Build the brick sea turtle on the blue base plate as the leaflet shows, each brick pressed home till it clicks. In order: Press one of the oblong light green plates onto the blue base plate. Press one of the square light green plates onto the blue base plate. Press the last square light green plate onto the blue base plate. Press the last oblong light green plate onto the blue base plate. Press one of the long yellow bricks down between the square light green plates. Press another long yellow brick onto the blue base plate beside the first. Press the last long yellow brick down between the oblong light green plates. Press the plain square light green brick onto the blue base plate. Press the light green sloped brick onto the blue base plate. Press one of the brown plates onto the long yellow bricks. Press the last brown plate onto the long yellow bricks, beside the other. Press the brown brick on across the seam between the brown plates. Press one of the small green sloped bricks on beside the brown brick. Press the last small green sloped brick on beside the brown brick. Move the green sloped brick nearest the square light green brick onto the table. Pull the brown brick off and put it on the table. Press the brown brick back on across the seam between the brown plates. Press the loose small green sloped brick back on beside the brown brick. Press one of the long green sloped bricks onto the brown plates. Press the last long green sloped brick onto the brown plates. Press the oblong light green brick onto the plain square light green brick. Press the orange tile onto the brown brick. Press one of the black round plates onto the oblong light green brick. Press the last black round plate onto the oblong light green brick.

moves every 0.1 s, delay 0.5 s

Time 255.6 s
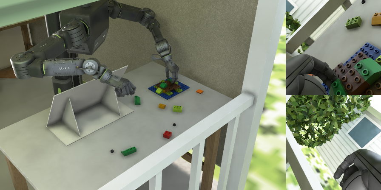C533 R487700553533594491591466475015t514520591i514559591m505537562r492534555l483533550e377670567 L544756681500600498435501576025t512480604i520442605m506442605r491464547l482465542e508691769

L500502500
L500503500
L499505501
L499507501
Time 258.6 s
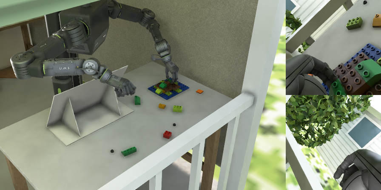C533 R487700553533594491591466475015t514520591i514559591m505537562r492534555l483533550e377670567 L544756680499600497433501574025t512481604i520442605m506442605r491464547l482465542e508692769

L500503500
L499505501
L499506501
L499508501
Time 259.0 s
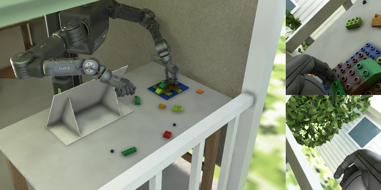C533 R487700553533594491591466475015t514520591i514559591m505537562r492534555l483533550e377670567 L544756680499600497433501574025t512481604i520442605m506442605r491464547l482465542e508691769

L499510501
hold
hold
hold
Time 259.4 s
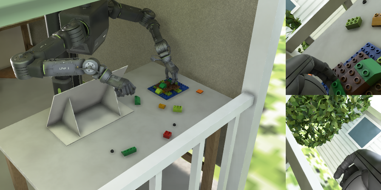C533 R487700553533594491591466475015t514520591i514559591m505537562r492534555l483533550e377670567 L544757680499600497433502574025t512481604i520443605m506443605r491464547l482465542e509691768

L500504501t503477493i499510497m499511496
L499499501t501492498i500503499m500504499
L499498501t500501500i500499500m500499500
L499498501t500501500i500499500m500499500
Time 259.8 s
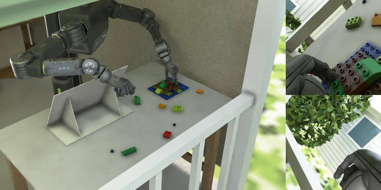C533 R487700553533594491591466475015t514520591i514559591m505537562r492534555l483533550e377670567 L544757680499600497433501574025t512481604i520443605m506443605r491464547l482465542e509691768

Lt500501500i500498500m500498500
L499498501t500501500i500498500m500498500
L499497501t500504500i500495500m500495500r500501501l500500501
L500495501t500503500r501502503l500501503
L500486501i500498500r500501505l501503504
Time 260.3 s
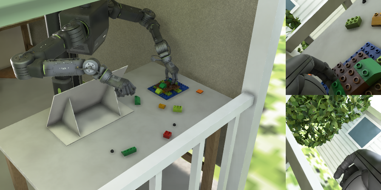C533 R487700553533594491591466475015t514520591i514559591m505537562r492534555l483533550e377670567 L544757680499600497433501574029t512483604i520441605m506442605r491464547l482465542e509691768

L498478503501500499500t501500500i500499500l500501503
L493480512r500500502
L489488521502499499500r500500502l500500501
L490497520t500499500m499500500l501500501
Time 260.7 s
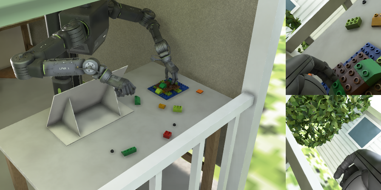C533 R487700553533594491591466475015t514520591i514559591m505537562r492534555l483533550e377670567 L544756680499600497433501574035t512485604i520438605m506438605r491465547l481465543e508691769

L494502512502500500500r500500502
L498506504r500500502l500500501
L499508501l500500501
L500508500l500500501
